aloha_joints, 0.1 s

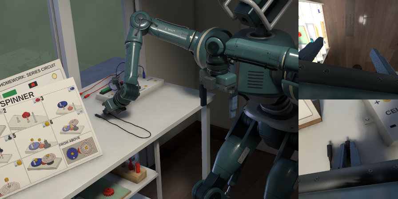R joints -55 134 19 109 -115 81 147, 419 -487 795, 6 -77 -63, -100 -8 0, 10. L joints 122 37 -95 105 -62 97 -111, 395 131 1007, 0 0 -100, 0 100 0, 110. Torso joints 261. Base. Camera 1313 989 1615, -55 -72 -41, -78 63 -6
[2.122, 0.647, -1.663, 1.840, -1.083, 1.687, -1.940, 1.00, -0.966, 2.333, 0.325, 1.904, -2.008, 1.414, 2.569, 0.09, 0.261, 0.000, 0.000, 0.000]

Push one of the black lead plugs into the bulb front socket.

[2.123, 0.648, -1.662, 1.840, -1.082, 1.688, -1.940, 1.00, -0.935, 2.317, 0.318, 1.919, -2.006, 1.408, 2.553, 0.00, 0.260, 0.000, 0.000, 0.000]
